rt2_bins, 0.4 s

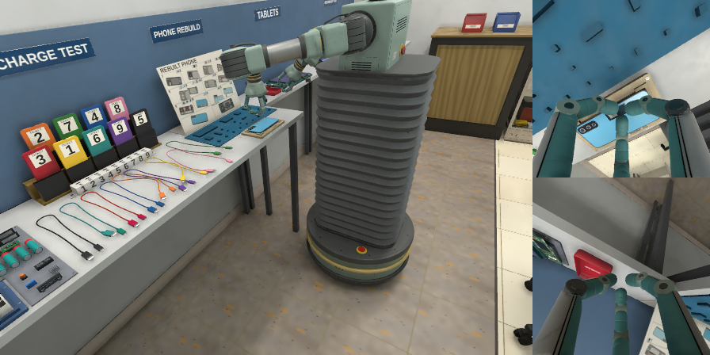R 536 -179 859, 65 0 -76, 0 100 0, 16, tips 0 -16 146, 13 8 146, -14 8 147. L 448 189 850, 0 -5 -100, -3 -100 5, 12, tips 0 15 131, 12 -6 132, -13 -6 132. Base. Camera -300 1203 1310, 50 -68 -54, -83 -55 -8

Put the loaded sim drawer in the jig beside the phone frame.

0 128 128 128 128 128 128 226 128 128 128 128 128 128 128 128 128 98 150 123 124 129 23 255 128 128 128 128 128 128 128 128 128 128 128 128
